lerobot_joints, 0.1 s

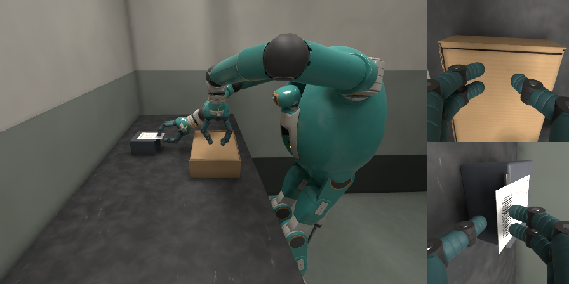R joints 74 35 -81 81 8 -61 94, 681 -102 75, 88 -5 -48, 48 -1 88, 24, tips 0 -21 146, 12 20 146, -12 20 147. L joints 102 55 -91 105 -80 75 67, 439 125 153, -1 0 -100, 100 -4 -1, 28, tips 0 23 146, 12 -22 147, -12 -22 147. Torso joints 481. Base. Camera 486 882 495, -4 -91 -42, -100 4 1
{"right_j1.pos": 74.0, "right_j2.pos": 34.7, "right_j3.pos": -80.6, "right_j4.pos": 80.7, "right_j5.pos": 8.1, "right_j6.pos": -61.1, "right_j7.pos": 94.4, "right_grip.pos": 19, "right_thumb_x.pos": 0.0, "right_thumb_y.pos": -21.0, "right_thumb_z.pos": 145.6, "right_index_x.pos": 11.5, "right_index_y.pos": 19.5, "right_index_z.pos": 146.3, "right_middle_x.pos": -11.5, "right_middle_y.pos": 20.0, "right_middle_z.pos": 146.6, "left_j1.pos": 102.1, "left_j2.pos": 54.8, "left_j3.pos": -90.7, "left_j4.pos": 105.0, "left_j5.pos": -80.4, "left_j6.pos": 75.0, "left_j7.pos": 66.9, "left_grip.pos": 22, "left_thumb_x.pos": 0.0, "left_thumb_y.pos": 22.9, "left_thumb_z.pos": 145.6, "left_index_x.pos": 11.5, "left_index_y.pos": -22.1, "left_index_z.pos": 146.8, "left_middle_x.pos": -11.5, "left_middle_y.pos": -22.4, "left_middle_z.pos": 147.2, "t1.pos": 480.7, "forward.pos": 0.0, "left.pos": 0.0, "turn_left.pos": 0.0}

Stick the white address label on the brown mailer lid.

{"right_j1.pos": 74.0, "right_j2.pos": 34.7, "right_j3.pos": -80.6, "right_j4.pos": 80.7, "right_j5.pos": 8.1, "right_j6.pos": -61.1, "right_j7.pos": 94.4, "right_grip.pos": 12, "right_thumb_x.pos": 0.0, "right_thumb_y.pos": -16.0, "right_thumb_z.pos": 145.6, "right_index_x.pos": 11.5, "right_index_y.pos": 15.5, "right_index_z.pos": 146.3, "right_middle_x.pos": -11.5, "right_middle_y.pos": 15.0, "right_middle_z.pos": 146.6, "left_j1.pos": 102.1, "left_j2.pos": 54.8, "left_j3.pos": -90.7, "left_j4.pos": 105.0, "left_j5.pos": -80.4, "left_j6.pos": 75.0, "left_j7.pos": 66.9, "left_grip.pos": 23, "left_thumb_x.pos": 0.0, "left_thumb_y.pos": 23.4, "left_thumb_z.pos": 145.8, "left_index_x.pos": 11.5, "left_index_y.pos": -22.0, "left_index_z.pos": 146.9, "left_middle_x.pos": -11.5, "left_middle_y.pos": -22.5, "left_middle_z.pos": 147.2, "t1.pos": 480.7, "forward.pos": 0.2, "left.pos": 0.1, "turn_left.pos": 0.0}
